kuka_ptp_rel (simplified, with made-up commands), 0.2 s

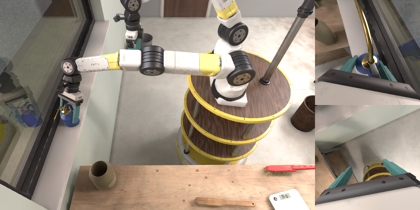R joints -28 31 0 87 -9 66 32, 577 76 350, 0 0 -100, 0 -100 0, 110. L joints 15 72 22 34 -61 68 -102, 849 404 183, 17 47 -87, 94 -35 0, 70. Camera 336 904 986, 9 -62 -78, -99 -16 1

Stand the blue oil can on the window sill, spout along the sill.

L: PTP_REL {A1 0.32, A2 -0.90, A3 -0.01, A4 1.69, A5 -0.11, A6 -0.83, A7 0.45}
L: GRIP(83.0)
